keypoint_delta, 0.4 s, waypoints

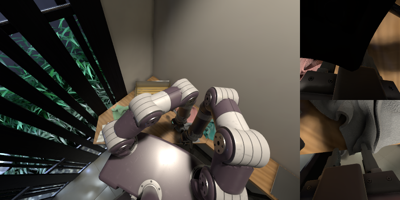R 249 833 186, 0 100 1, 100 0 7, 49. L 201 829 294, 0 100 0, -96 0 -29, 52. Base. Head 25 57. Camera 1667, 0 84 54, 100 0 0

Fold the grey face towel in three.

R500520499505500500496501499 L499526499505501502496500499 B500500500
